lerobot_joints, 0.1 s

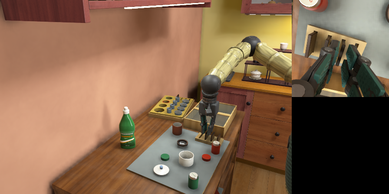R joints 111 38 73 128 102 77 -5, 536 -45 824, -2 0 -100, 100 3 -2, 16. Torso joints 462. Camera 224 939 1408, 52 -77 -38, -83 -55 -2
{"j1.pos": 110.9, "j2.pos": 37.8, "j3.pos": 73.4, "j4.pos": 128.3, "j5.pos": 101.9, "j6.pos": 77.3, "j7.pos": -4.8, "grip.pos": 14, "t1.pos": 462.2}

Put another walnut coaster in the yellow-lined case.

{"j1.pos": 109.9, "j2.pos": 37.7, "j3.pos": 72.7, "j4.pos": 128.5, "j5.pos": 100.4, "j6.pos": 76.6, "j7.pos": -4.5, "grip.pos": 14, "t1.pos": 462.8}
